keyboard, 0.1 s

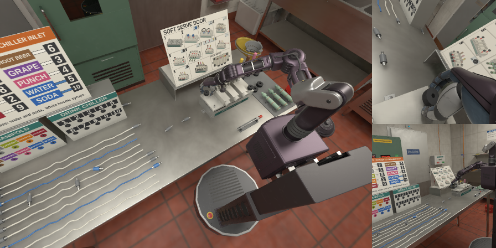R 148 779 681, 1 100 0, -91 1 42, 38, tips 13 14 105, 20 65 105, 6 64 105, -8 34 53, -18 32 49. Base. Camera 1703, 3 86 52, 100 -4 0

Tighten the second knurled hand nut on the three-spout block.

> a1 q8
